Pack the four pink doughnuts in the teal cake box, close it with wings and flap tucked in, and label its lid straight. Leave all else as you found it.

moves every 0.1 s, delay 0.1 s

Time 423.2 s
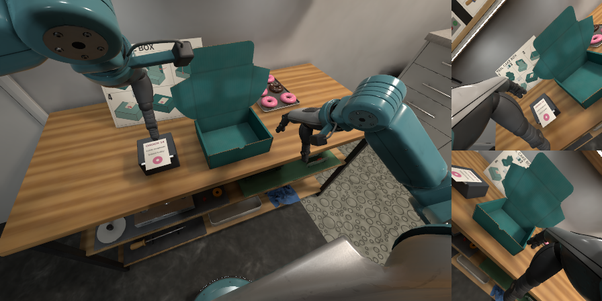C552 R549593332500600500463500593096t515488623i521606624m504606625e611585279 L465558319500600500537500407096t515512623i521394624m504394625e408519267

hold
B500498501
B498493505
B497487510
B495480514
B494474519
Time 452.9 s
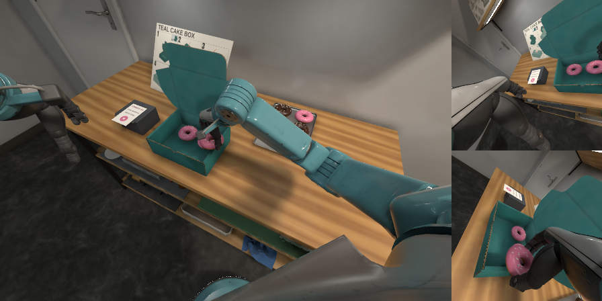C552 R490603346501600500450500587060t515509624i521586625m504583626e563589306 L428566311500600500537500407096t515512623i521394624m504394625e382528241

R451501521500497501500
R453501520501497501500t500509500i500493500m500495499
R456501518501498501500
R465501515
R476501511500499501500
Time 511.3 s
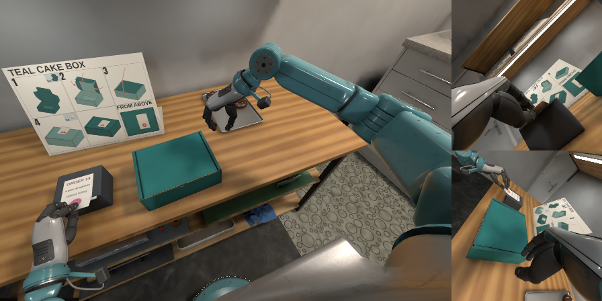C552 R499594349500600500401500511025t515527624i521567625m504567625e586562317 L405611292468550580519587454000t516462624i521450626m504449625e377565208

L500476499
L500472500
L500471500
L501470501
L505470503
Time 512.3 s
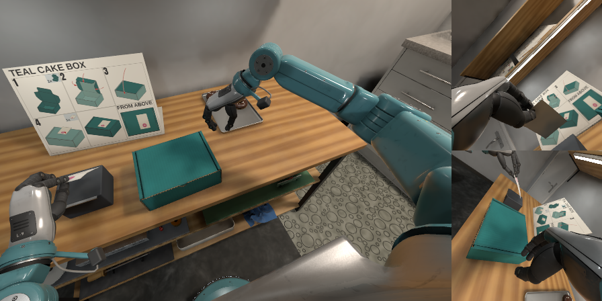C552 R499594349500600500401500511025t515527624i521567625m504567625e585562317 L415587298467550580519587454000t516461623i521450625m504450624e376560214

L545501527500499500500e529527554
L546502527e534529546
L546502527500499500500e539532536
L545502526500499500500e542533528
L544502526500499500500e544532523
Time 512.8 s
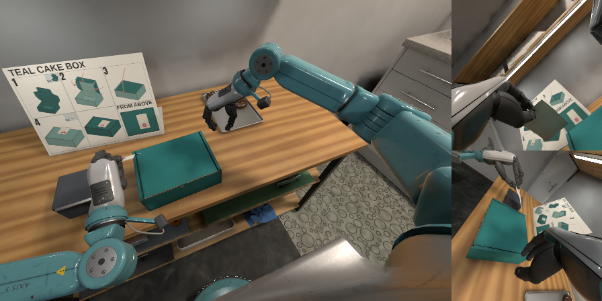C552 R499594349500600500401500511025t515527624i521567625m504567625e585562317 L440588313465550579520587454000t516461623i521450625m504450624e392576240

L542502526e544527520
L538504523500500500500e539517519
L533508519e534509517
L527511514e527506513
L521513510
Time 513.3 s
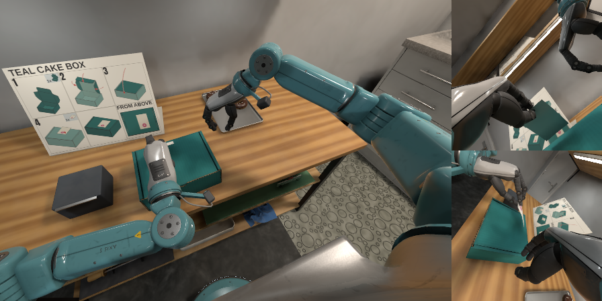C552 R499594349500600500401500511025t515527624i521567625m504567625e585562317 L461590326464550579521586454000t516461623i521450625m504450624e415588251

L517514506500500500500
L514514502t500492498i499508497m501503500
L510513497e510510494
L506513493e507513488
L503512493e504511489
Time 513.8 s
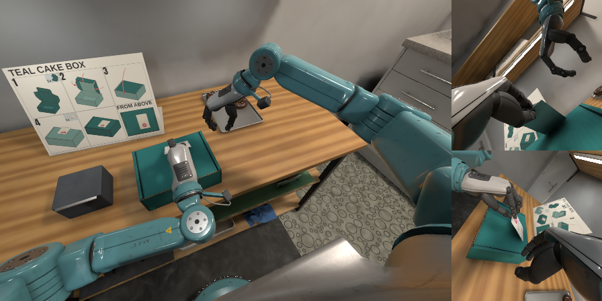C552 R499594349500600500401500511025t515527624i521567625m504567625e585562317 L470597328464550579521587454000t515462624i521451625m504450626e424592253

L502510494
L502506496
hold
L500500500
hold
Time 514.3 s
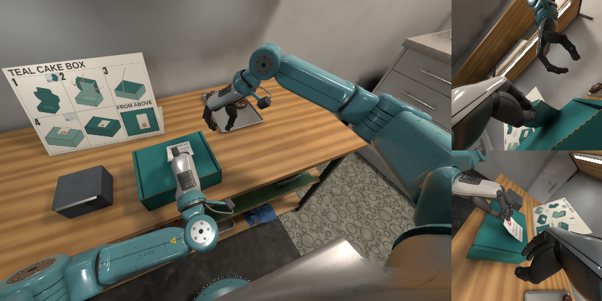C552 R499594349500600500401500511025t515527624i521567625m504567625e586562317 L471601326464550579521587454000t515462624i521451625m504450626e426595249

R498500500
R490502499 L500501499500498500500
R481504497 L501503497500495500500e511507495
R471506496 L502506496500495500500e513510491
R464507495 L502508496500497500500e510509491
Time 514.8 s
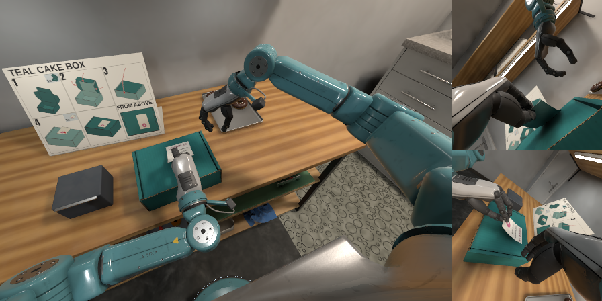C552 R495595349500600500401500511025t515527624i521567625m504567625e582562318 L471602325461550577522586455000t515462624i521451625m504450626e428597248

R462508495500499500500 L501509496
R462508495 L501510497
R462507494 L502510497
R462508494 L501509498i499506498m500503498
R468511495
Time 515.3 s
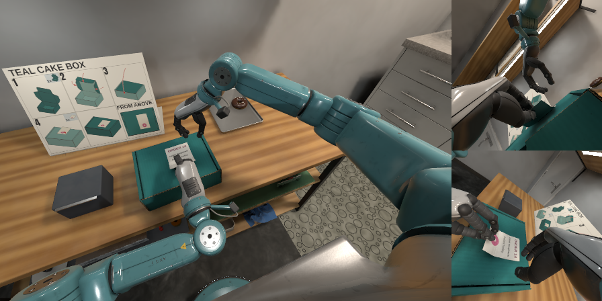C552 R475599346500600500400500510025t515527624i521567625m504567625e565565321 L472607323459550576524587456000t515462624i521451625m504450626e431600245

R475515496 L500502500
R484517496 L500501501
R491517497 L499500502
R496514498
R499510499
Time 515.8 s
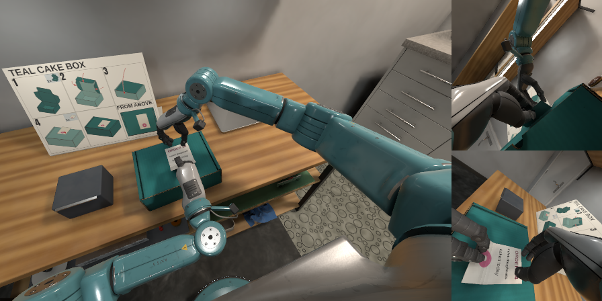C552 R463608344500600500400500510025t515527624i521567625m504567625e554569319 L472608323459550576524586456000t515462624i520451625m504450625e431600245

R500508500
R500507500
hold
R501504500
Rt500501500i500501500
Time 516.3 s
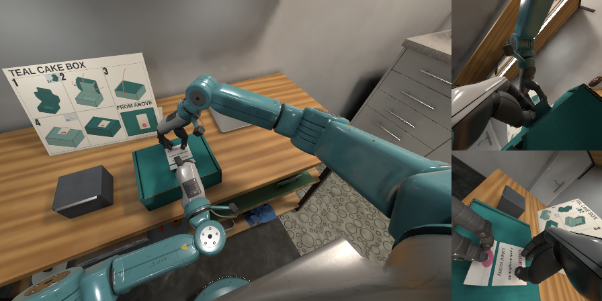C552 R463610344500600500400500510025t515526624i521566625m504567625e554570319 L472608324459550576524586456000t515462624i520451625m504450625e431600245

Rt500505499i500498500m500499500
Rt501509498i500496499m500498499 L500500501499500500500t501493498i500504499
Rt501511498i500494499m500497499 L499499502494499497500t500498499i500501499m500501499
R501504500t500507499i500495499 L497497504488499493500t500501500i500499500m500499500
Rt499493502i500503501m500502501 L497497505485500492500t500502500m500499500
L497497505485500492500t500503500i500498500m500498500e497496505
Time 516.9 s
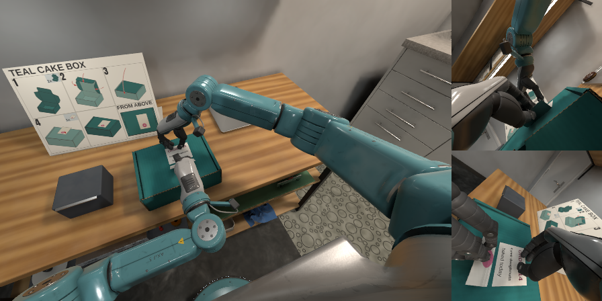C552 R462611344499600500400499510012t516536622i521562624m504564624e554570319 L472608324462561569529579446000t515462624i520450625m504449625e431600245

Rt499491502i500506502 L498499504490500495500t500504500i500498500m500497500
Rt500492501i501506501 Lt499507501i500493501m500493500
Rt500492501i501506501 Lt500515501i500485501m500487500
R500500501500500500500 Lt500516501i500487500m500488500
Rt499494501 Lt500514500
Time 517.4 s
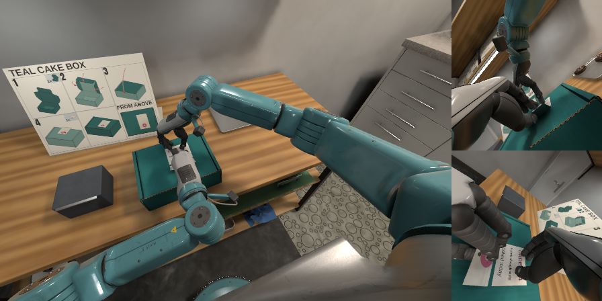C552 R463610344499600500400499510024t515528624i521567625m504567625e554570319 L471607325466571562534570437018t515472624i521439626m504439625e430599247

R500501500i500503501 L500500500t500510500
Rt500499500
Rt500501500i499500501
Rt500502500i499499500
Rt500503500 Lt500506501
R501503500i500498499 L500501500494500497500i501500500
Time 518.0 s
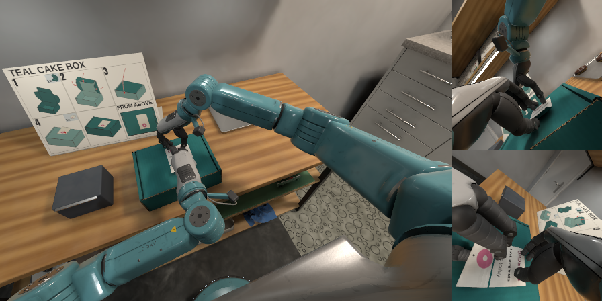C552 R462610344499600500400499510028t515525625i521569626m504567625e554570319 L471607325466571562534570438029t515478624i521434625m504433625e430599247

R501504501 L500501502488500493500
R501505501 L500502503484500491500
R500507500i500499500 L500502502483500491500
L500502501483500491500t500505501
L500502501483501491500e504495508
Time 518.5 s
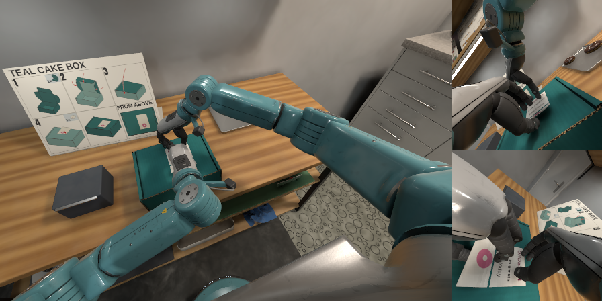C551 R462610344499600500400499510026t516526625i521567625m504567625e553570319 L471608326476587543542549423029t515478624i521434625m504433625e432598248

Rt499501499 L499503501483500491500
R501507500t499502499 L499503501483500491500t500503501
L501502499488500493500
R501507500 L502501497495500497500t499501501
L502501496
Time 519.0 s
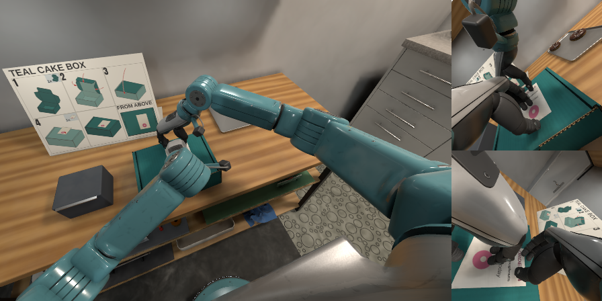C552 R462610344499600500400499510026t515526624i521567625m504567625e553570319 L472609324490598518547520414031t515480625i521434625m504433625e435596252

L502501496t500499500
L502501497
Rt499503500 L502500497t500499499
L502500497t500499499
Lt500498500
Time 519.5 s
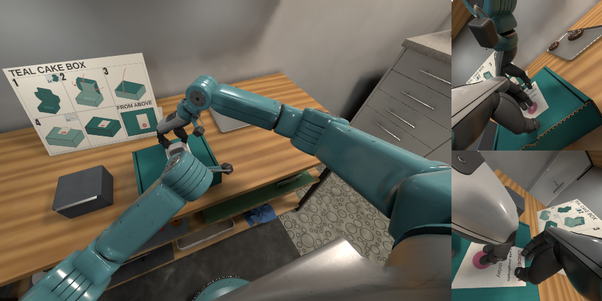C551 R462610344499600500400499510025t515526624i521567625m504567625e553570319 L473609322490598518547520414029t515478625i521434625m504433625e436597251

Rt499503500 Lt500497500
Lt500496500
Lt500496500
hold
hold
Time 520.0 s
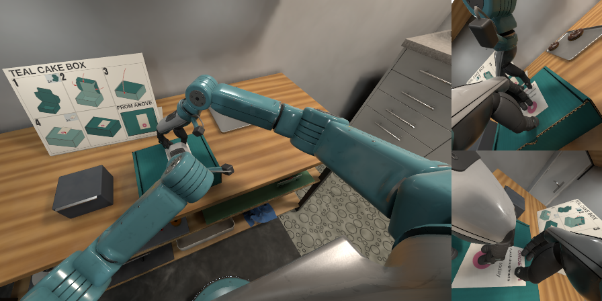C551 R462610344499600500400499510025t515527624i521567625m504567625e553570319 L473609322490598518546521414025t515474625i521434625m504433625e436597251

L499501502
Ri501499500
Rt498503500
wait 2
L500500500498501499500
Ri499500500 L500500500495502498500
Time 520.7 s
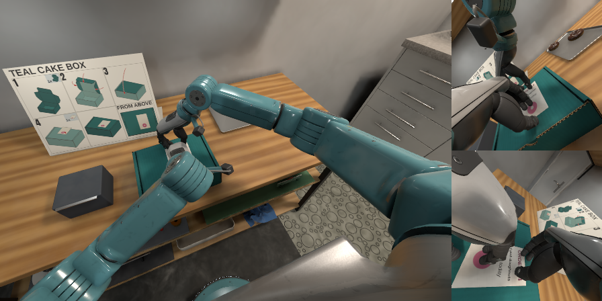C551 R462610344499600500400499510024t515527625i522566625m504567625e553570319 L473610322490598518546521414024t515473625i521434625m504433625e436597251

L501500499492504496500
L501500498490505495500
Rt499502499 L500502499490503495500
L499505501492502496500
L500507501493501496500
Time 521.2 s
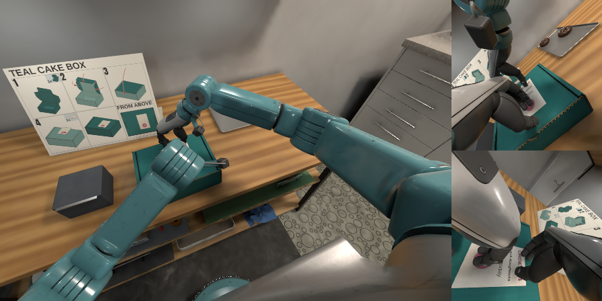C551 R462610344499600500400499510024t515527625i521566625m504567625e553570319 L474610321498600504542505409024t515473625i521434625m504433625e437596253

Ri500501500 L500506501495500497500
L500505501497500499500
R501506500 L500504500i500499500
R501500500 L499497496e497498503
R502493498 L498488493
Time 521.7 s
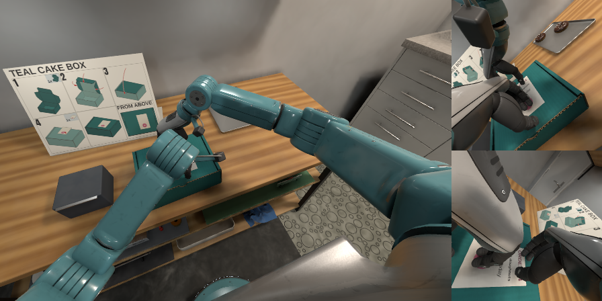C551 R462610344499600500400499510024t515527624i521566625m504567625e553570319 L474611321501600498541497409024t515473625i521434625m504434625e438596253

R504490492t500501500 L494479491499502500500
R506491487500500500500t501499500 L492474490500504500500e477483511
R508496484t501498500 L483476490500507500500e449468514
R509499482 L471480490500512500500e437466505
R508504484 L464483490500516500500e442475491
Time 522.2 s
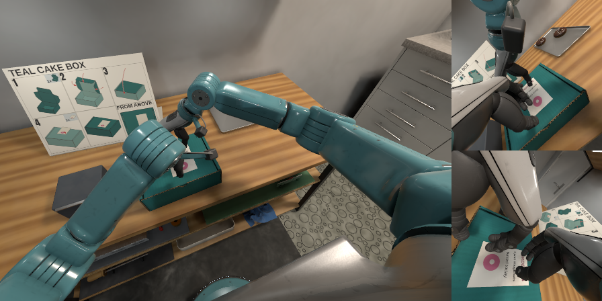C552 R465607339499600500400499510024t515528624i521567625m504567625e557569319 L470600316501600497535497407024t515473625i521433625m504433625e426588258

R505508491 L463485491500518500500e452484481
R501510497 L463486492500518499500
R500510499 L463486492500517499500
R500508500 L464486492500517500500
R500504500500500499500 L464486492500517500500
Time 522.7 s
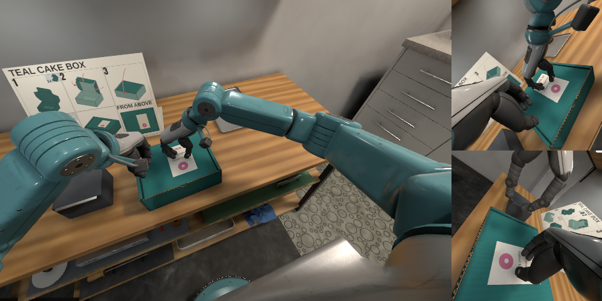C552 R467611334499600500400499510025t515527624i521567625m504567625e561572318 L450592311501600498505498400024t515473625i521433625m504433625e401579248

L464487493500518500500
L463487493501518500500
L464486493501517500500
Rt500500501 L465487493500516500500
L470489494500513500500
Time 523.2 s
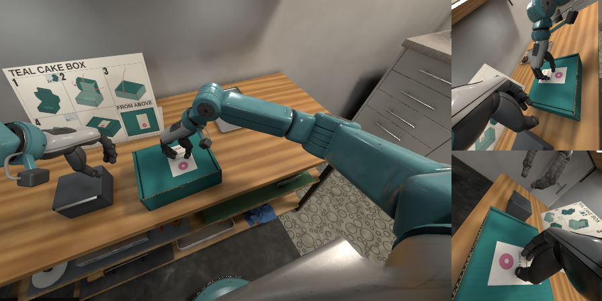C552 R467611334499600500400499510024t515527624i521566625m504566625e561572318 L431584307500600499472499404024t515473625i521433625m504433625e386572234

Ri500501501m500501501 L478492496500510500500
L487496498500506500500
Rt500499500m499501501 L494498499
L499500500
hold
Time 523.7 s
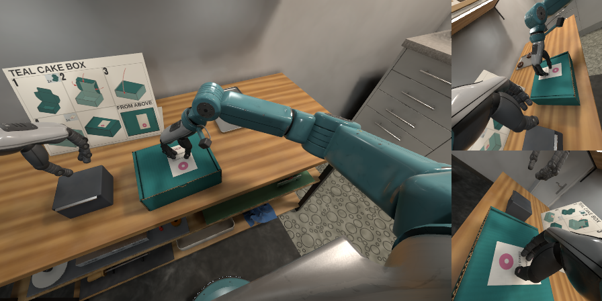C552 R467610334500600500400500510024t515527625i521566626m504566625e560572318 L420580305500600500457500410024t515473625i521433625m504433625e382568228

Rm500502501
Ri501502500
R501504501t500497500i501504500m500504501 Lt500503500i500498500m500498500
R501499500t500491500i501511500m500511501 Lt500508500i500492500m500492500
R501492501t500483500i500518500m500517501 Lt500513500i500487500m500487500
R503484502t500483499i500518499m501523499 Lt500515500i500485500m500485500
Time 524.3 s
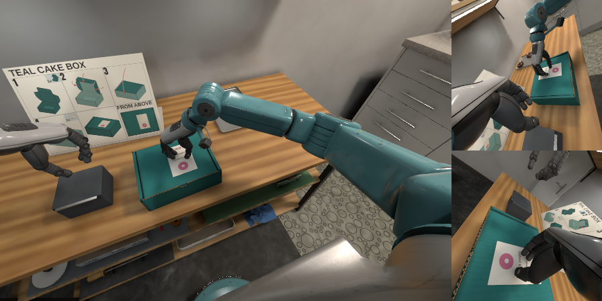C552 R467610334500600500400500510030t515524624i522570625m504569626e561572318 L420581305500600500457500410030t515476625i521431625m504431625e382568228

R507479503500501500500t500490500i499509500m500511499
R516476505501505502500i499502500m500502499
R525475507502511503500
R531479508502514504500
R532485508502516505500i500499500m500499500
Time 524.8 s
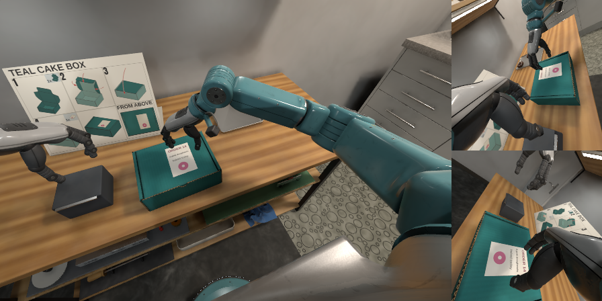C552 R474599336498600502402497518062t515509625i521585625m504586625e568568319 L421581305500600500457500410059t515490625i521416625m504416625e382568228

R532487507502517505500
R532487507502517505500
R532488507503517505500
R532488508503517505500
R532488508502517505500
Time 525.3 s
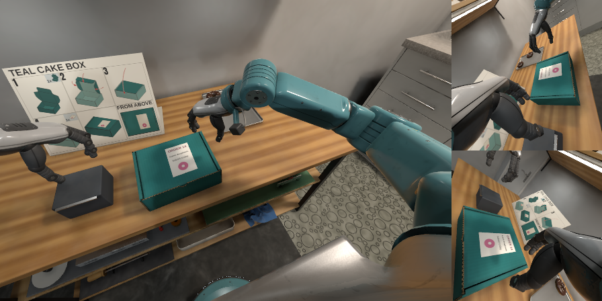C552 R491591341489599509413486547061t515509625i521585625m504585625e586567315 L421581305500600500457500410060t515490625i521416625m504416625e382568228

R531488507502517505500e529491489
R530488507503516504500
R528489507503515504500
R522491505502511503500
R516494503501508502500
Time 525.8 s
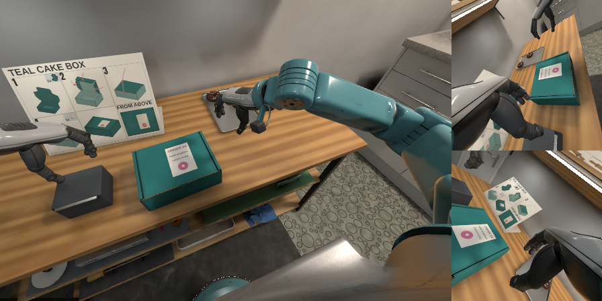C552 R507584345484597518433476570061t515509625i521585625m504585625e601563308 L421580305500600500457500410060t515490625i521416625m504416625e382568228

R508497502
hold
hold
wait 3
L500500499
hold
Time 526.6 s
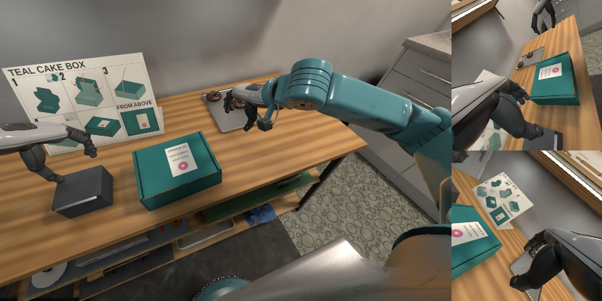C552 R512583346484597520438474574061t515509625i521585625m504585625e604562306 L421580305500600500457500410060t515490625i521416625m504416625e382568228

hold
hold
hold
hold
hold
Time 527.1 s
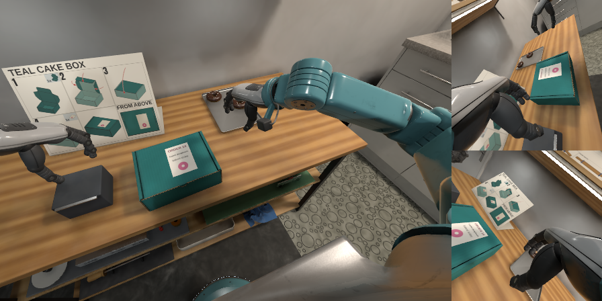C552 R512583346484597520438474574061t515509625i521585625m504585625e604562306 L421580304500600500457500410060t515490625i521416625m504416625e382568228

hold
hold
hold
hold
hold
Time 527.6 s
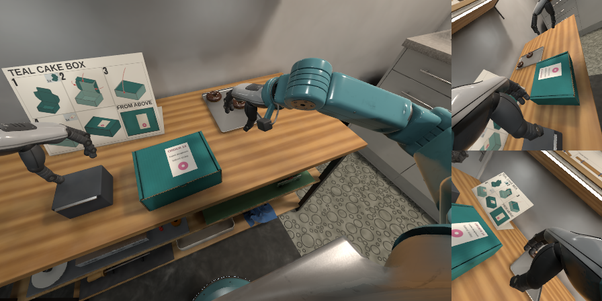C552 R512583346484597520438474574061t515509625i521585625m504585625e604562306 L421580304500600500457500410060t515490625i521416625m504416625e382568228

done
